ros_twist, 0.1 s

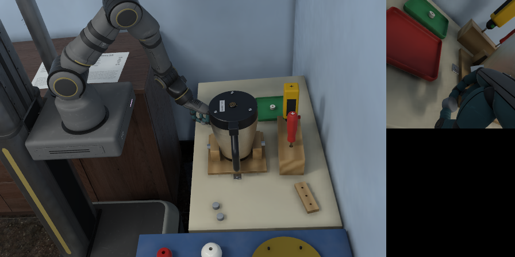R 410 107 21, 0 0 -100, 92 -38 0, 8, tips 15 25 90, 15 52 91, 6 38 53. Base. Camera 550 -928 952, -13 73 -67, 99 6 -13

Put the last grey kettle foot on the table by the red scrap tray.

twist: {linear: {x: -0.001, y: -0.001, z: -0.038}, angular: {x: 0.00, y: 0.00, z: 0.00}}
gripper: {position: 0.000}
thumb: {thumb_x: -0.004, thumb_y: -0.015, thumb_z: 0.005}
index: {index_x: -0.006, index_y: 0.014, index_z: 0.009}
middle: {middle_x: 0.000, middle_y: 0.000, middle_z: 0.000}
cmd_vel: {linear: {x: 0.000, y: 0.000}, angular: {z: 0.00}}
